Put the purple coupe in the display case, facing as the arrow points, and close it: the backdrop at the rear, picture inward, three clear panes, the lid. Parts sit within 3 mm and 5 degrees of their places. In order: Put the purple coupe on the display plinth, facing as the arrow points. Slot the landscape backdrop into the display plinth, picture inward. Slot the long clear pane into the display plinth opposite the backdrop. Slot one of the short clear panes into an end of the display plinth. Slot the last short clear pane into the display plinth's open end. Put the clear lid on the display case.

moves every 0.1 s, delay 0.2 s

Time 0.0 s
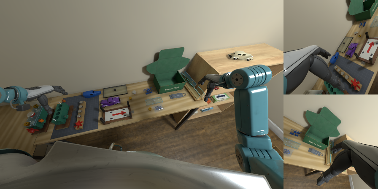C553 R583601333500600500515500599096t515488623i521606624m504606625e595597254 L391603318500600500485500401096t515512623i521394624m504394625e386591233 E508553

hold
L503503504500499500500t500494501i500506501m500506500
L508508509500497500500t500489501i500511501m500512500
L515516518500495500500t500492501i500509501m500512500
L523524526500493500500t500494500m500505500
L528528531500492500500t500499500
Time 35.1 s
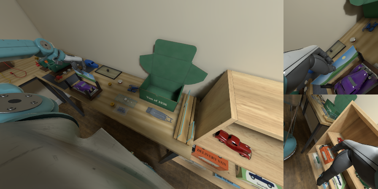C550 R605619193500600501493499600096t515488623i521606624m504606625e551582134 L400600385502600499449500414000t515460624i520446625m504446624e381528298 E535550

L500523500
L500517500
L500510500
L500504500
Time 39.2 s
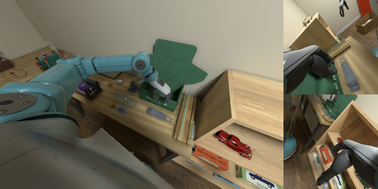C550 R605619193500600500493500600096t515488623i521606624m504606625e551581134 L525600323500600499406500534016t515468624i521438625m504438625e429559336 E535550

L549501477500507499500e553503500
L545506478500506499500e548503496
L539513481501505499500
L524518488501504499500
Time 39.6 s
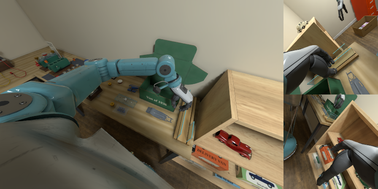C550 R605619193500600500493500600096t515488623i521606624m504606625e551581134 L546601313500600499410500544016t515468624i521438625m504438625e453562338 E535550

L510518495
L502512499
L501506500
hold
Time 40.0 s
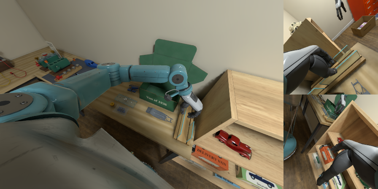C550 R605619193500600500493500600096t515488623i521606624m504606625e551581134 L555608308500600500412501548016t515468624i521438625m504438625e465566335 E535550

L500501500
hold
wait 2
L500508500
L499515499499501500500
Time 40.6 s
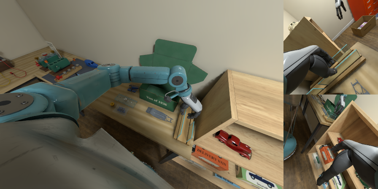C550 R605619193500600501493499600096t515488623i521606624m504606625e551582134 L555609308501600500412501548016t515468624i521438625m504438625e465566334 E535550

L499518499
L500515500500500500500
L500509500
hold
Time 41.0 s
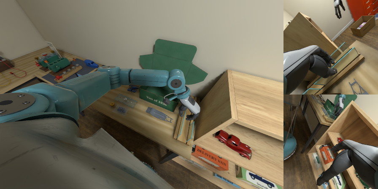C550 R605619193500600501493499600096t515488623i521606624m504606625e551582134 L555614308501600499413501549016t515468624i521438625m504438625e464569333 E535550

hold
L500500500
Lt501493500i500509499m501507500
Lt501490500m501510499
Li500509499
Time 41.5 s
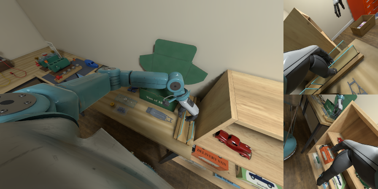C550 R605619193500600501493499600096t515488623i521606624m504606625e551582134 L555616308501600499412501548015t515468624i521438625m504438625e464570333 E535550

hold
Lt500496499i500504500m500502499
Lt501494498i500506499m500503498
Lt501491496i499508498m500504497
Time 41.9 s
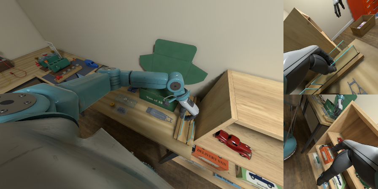C550 R605619193500600501493499600096t515488623i521606624m504606625e551582134 L555616308501600499412501548000t516461625i521446625m504447625e464570333 E535550

Lt501489495i499509497m500505496
Lt501487494i499509496m500505496
Lt501485493i499505497
hold
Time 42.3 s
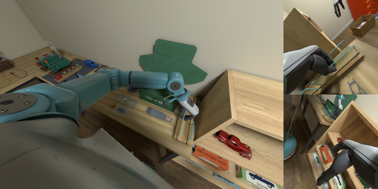C550 R605619193500600501493499600096t515488623i521606624m504606625e551582134 L555616308501600499412501548000t516462624i521448625m504448623e464570333 E535550

hold
hold
L500490500t499497501i501502499m500500502
L500479500t499495501i502503499m501501503
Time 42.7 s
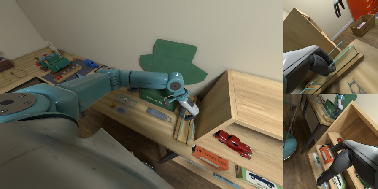C550 R605619193500600501493499600096t515488623i521606624m504606625e551582134 L555616308501600499413501548000t515460623i520447624m504448622e464570333 E535550

L499472503t500491500i502504499m501502502
L498470505t501490499i501506498m501503501
L498476505t501488497i499507498m500505498
L498484503t501487495i497508497m500506496
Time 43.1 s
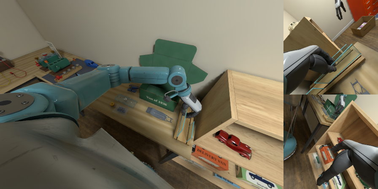C550 R605619193500600501493499600096t515488623i521606624m504606625e551582134 L555607309501600499412501548000t515461626i523447625m505446626e464567334 E535550

L499492501
hold
Lt499497496i499502498m499501497
Lt499498496i500503498m499501497
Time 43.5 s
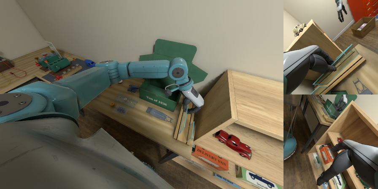C550 R605619193500600501493499600096t515488623i521606624m504606625e551582134 L554601310501600499412501548000t515460625i521447625m505448625e464563336 E535550

L500498500t499498495i501503498m499500497
L500490501t500493494i501505497m499501497
L499480502t501490496i501505498m500502499e500486504
L495466504500499500500t501489497m501503501
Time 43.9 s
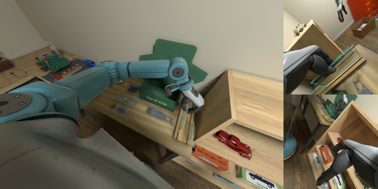C550 R605619193500600501493499600096t515488623i521606624m504606625e551582134 L554601310501600499413501548000t514463622i521448624m504447622e464563336 E535550

L489456506500498500500
L476459511500494500500
L464469516500490501500
L456483519500488501500
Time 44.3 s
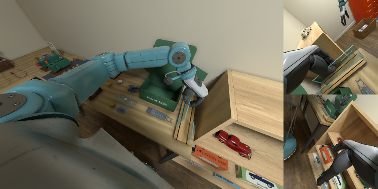C550 R605619193500600501493499600096t515488623i521606624m504606625e550582134 L550586312501600499411501546000t514461622i523448624m504446624e463556338 E535550

L452494519500486500500
L450500520500486500500
L450500520500486500500
L451501519499486501500
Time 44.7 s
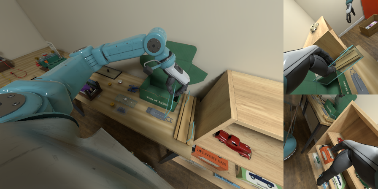C550 R605619193500600501493499600096t515488623i521606624m504606625e550582134 L531580320501600500404501528000t514461622i523448624m504447624e444552340 E535550

L451501519500486501500e443487482
L450501519500486501500
L450500519500486501500
L450501519500485501500
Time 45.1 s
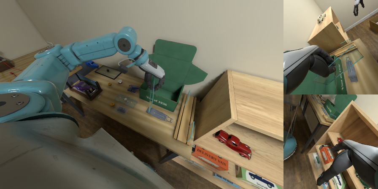C550 R605619193500600501493499600096t515488623i521606624m504606625e551582134 L510580329501600500400501508000t514461622i523448624m504447624e419549335 E535550

L450501518501485500500
L449501517501486500500
L449501517501486501500
L450501517501486502500
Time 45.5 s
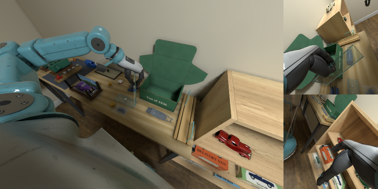C550 R605619193500600501493499600096t515488623i521606624m504606625e551582134 L488580337501600501401501486000t514461622i523448624m504447624e397541321 E535550

L450501517501486502500e475481459
L449501516501486501500
L449501516501486501500
L448502515501486502500
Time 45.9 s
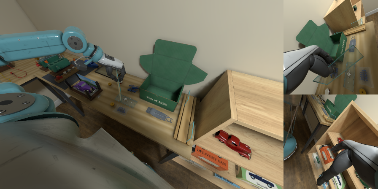C550 R605619193500600501493499600096t515488623i521606624m504606625e550582134 L466581344499600502406500465000t514461622i523448624m504447624e383531303 E535550

L449503514501487502500
L449503513501487502500
L449502513501486502500
L448502512501486502500
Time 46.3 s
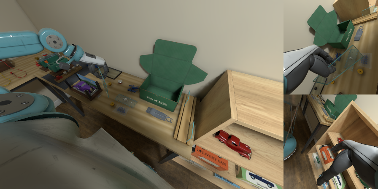C550 R605619193500600501493499600096t515488623i521606624m504606625e551582134 L444582351497600503415499447000t514461622i523448624m504447624e377525287 E535550

L448502512501487503500e497499481
L448503512501487503500
L449503512501487503500
L449503511501486503500
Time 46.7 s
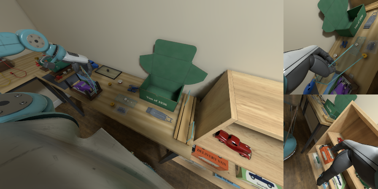C550 R605619193500600501493499600096t515488623i521606624m504606625e551582134 L422583356493600504428497431000t514461622i523448624m504447624e375522277 E535550

L449504511501486503500
L451507511501487503500
L457511510501489503500
L473515506501493502500
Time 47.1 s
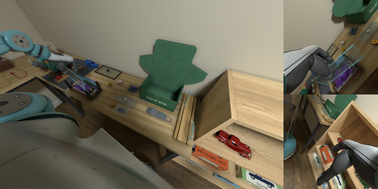C550 R605619193500600501493499600096t515488623i521606624m504606625e551582134 L399584362489599503443496418000t514461622i523448624m504447624e375522273 E535550

L488516503
L497512501
L499506500
hold
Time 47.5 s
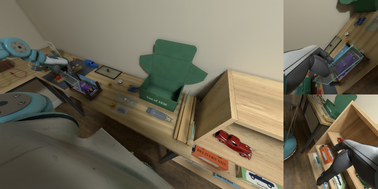C550 R605619193500600501493499600096t515488623i521606624m504606625e551582134 L389591364487599503450496413000t514461622i523448624m504447624e375524274 E535550

L500500500500499500500
hold
hold
hold
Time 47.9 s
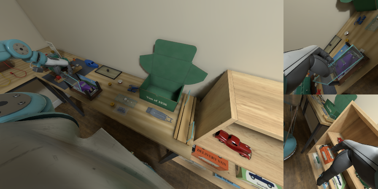C550 R605619193500600501493499600096t515488623i521606624m504606625e551582134 L389592364487599503451496413000t514461622i523448624m504447624e375524274 E535550

L500500500502500499500
L500500499504499497500
L499500498508497495500
L498500499510496494500
L499501499509496495500
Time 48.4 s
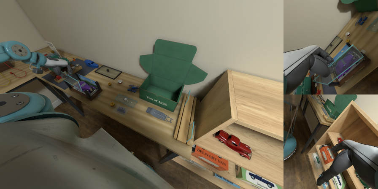C550 R605619193500600501493499600096t515488623i521606624m504606625e551582134 L389592364489599507452501412000t514461622i523448624m504447624e374525273 E535550

L499501499506497497500
L500500499503499498500
L500500500
hold
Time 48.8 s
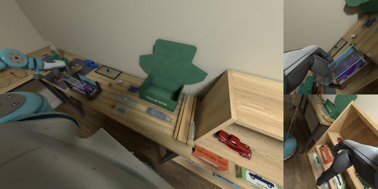C550 R605619193500600501493499600096t515488623i521606624m504606625e551582134 L389592364495598518457514411000t514461622i523448624m504447624e373527267 E535550

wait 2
L500500500
L499502500
L499505500501500499500
L500507500
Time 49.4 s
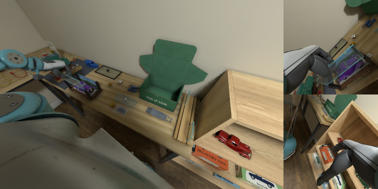C550 R605619193500600501493499600096t515488623i521606624m504606625e551582134 L389592364496598518457515411000t514461622i523448624m504447624e373528266 E535550

L500507500500500500500
L501506500
L501504500
L501503499499500499500
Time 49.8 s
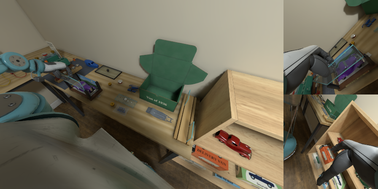C550 R605619193500600501493499600096t515488623i521606624m504606625e551582134 L389595364496598519457515411000t514461622i523448624m504447624e373530266 E535550

L500503500499500498500
L499503501499500497500
L498503501
L498503500
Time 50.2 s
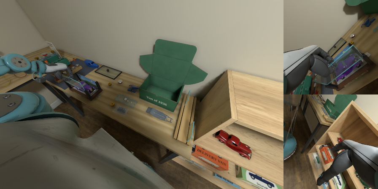C550 R605619193500600501493499600096t515488623i521606624m504606625e551582134 L389596364498598518457515411000t514461622i523448624m504447624e373531267 E535550

hold
hold
hold
L500506500
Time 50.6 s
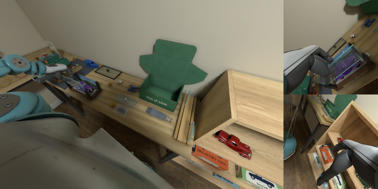C550 R605619193500600501493499600096t515488623i521606624m504606625e551582134 L388597364499598517458515411000t514461622i523448624m504447624e373532267 E535550

L500512500
L500520500
L500525500
L500526500
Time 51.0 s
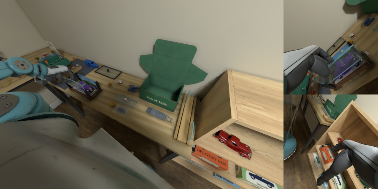C550 R605619193500600501493499600096t515488623i521606624m504606625e551582134 L388601364499599517458515411000t514461622i523448624m504447624e373533268 E535550

L500524500
L500517500
L500510500
L500505500i498500500m500502499
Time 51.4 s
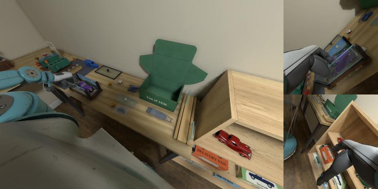C550 R605619193500600501493499600096t515488623i521606624m504606625e551582134 L388612364499598517458515411000t514461622i523448624m504447624e373538270 E535550

Li497501501m500503499
Li497503500m500504498
Li497505500m500505498
L500500500499500500500t501493498i499504499
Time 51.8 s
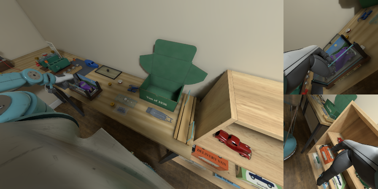C550 R605619193500600501493499600096t515488623i521606624m504606625e551582134 L388614364499598517458515411000t514461622i520447625m504446624e373540271 E535550

Lt500498499i501501499m500501499
Lt500501500i502499499m500499500
L500496500i501497500m500498500
L500489500t500502500i500497500m500497500
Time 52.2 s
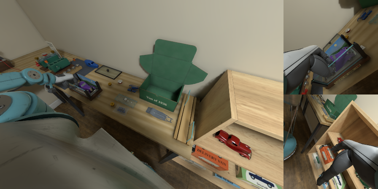C550 R605619193500600501493499600096t515488623i521606624m504606625e551582134 L388613364499599516457515411000t514462622i519447625m504446624e373539271 E535550

L500480500t500502500i500497500m500497500
L502474499499501500500t500503500i500497500m500497500
L514476496496506500500t501503500i501494500m500495500
L528481493492512500500t501503501m500496500
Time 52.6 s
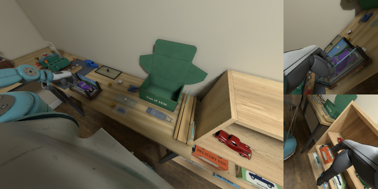C550 R605619193500600501493499600096t515488623i521606624m504606625e551582134 L388607364499599516457515411005t514464622i520444625m504443624e373537270 E535550

L540489489493516500500m500496501
L547496486496518500500t500502502
L549499484498519500500t500502501
L550499484498520500500
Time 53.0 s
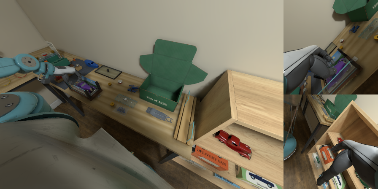C550 R605619193500600500493500600096t515488623i521606624m504606625e551582134 L402601360501600508442507419014t515467623i521439625m504438625e373533271 E535550

L551500483498520500500
L552500483499520500500
L553500482499519500500
L553500482499519500500
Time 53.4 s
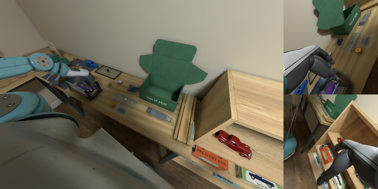C550 R605619193500600500493499600096t515488623i521606624m504606625e551582134 L423600352502600505421504439016t515469624i521438625m504438625e373532275 E535550

L553500482498519500500
L553500482499518501500
L553500481499517501500e510508534
L552500480499517500500e513511536
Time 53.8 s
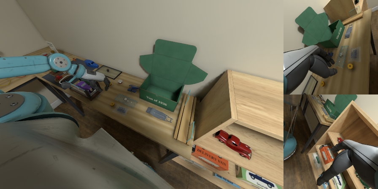C550 R605619193500600500493499600096t515488623i521606624m504606625e551582134 L446600344502600503407503464016t515469624i521438625m504438625e375532285 E535550

L552500481499517500500e516511539
L553500480499516500500
L553500479499515500500
L552500479500515500500
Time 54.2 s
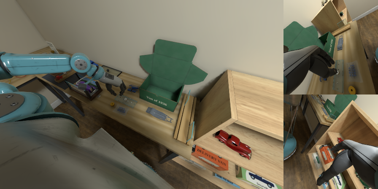C550 R605619193500600500493499600096t515488623i521606624m504606625e551581134 L469600335501600501401501489016t515469624i521438625m504438625e381536300 E535550

L552500479500514500500
L552500478500513500500
L552500478500512500500e548511539
L551500477500512500500e552510535
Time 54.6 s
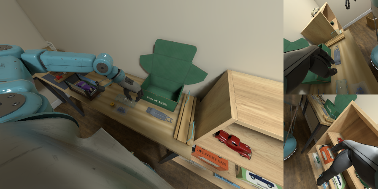C550 R605619193500600500493500600096t515488623i521606624m504606625e551582134 L491600326501600500401501510016t515469624i521438625m504438625e395542319 E535550

L550499476500511500500e554509530
L550500475499509500500
L550500475500508500500
L551500475500507499500
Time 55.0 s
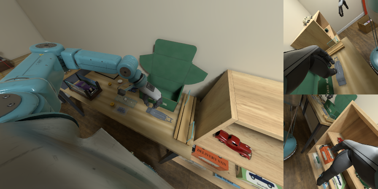C550 R605619193500600500493500600096t515488623i521606624m504606625e551581134 L513600316500600500404500527016t515469624i521438625m504438625e417546334 E535550

L550499474500507499500
L550500474500507499500
L550500475500507499500e559502498
L549501475500507500500
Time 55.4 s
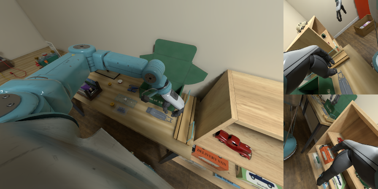C550 R605619193500600500493500600096t515488623i521606624m504606625e551581133 L535600304500600500407500538016t515469624i521438625m504438625e443550340 E535550

L546506476500507500500
L539513479500506499500
L525517487
L510518495
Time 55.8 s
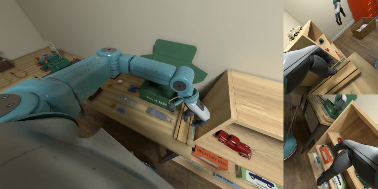C550 R605619193500600500493500600096t515488623i521606624m504606625e551582134 L555602294499600500412499547016t515469624i521438625m504438625e468552338 E535550

L503513499
L501506499
L500502500
hold
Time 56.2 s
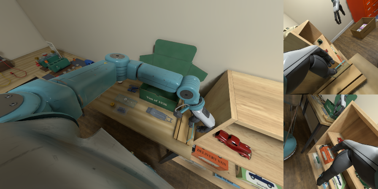C550 R605619193500600501493499600096t515488623i521606624m504606625e551582134 L560609291500600500412500548016t515469624i521438625m504438625e475556335 E535550

hold
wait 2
L500508501500501500500
L501516501
L501519500
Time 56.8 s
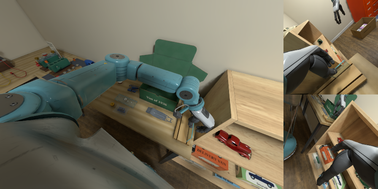C550 R605619193500600501493499600096t515488623i521606624m504606625e551582134 L560609291500600500412500548016t515469624i521438625m504438625e474557335 E535550

L500516500
L500509500
hold
hold
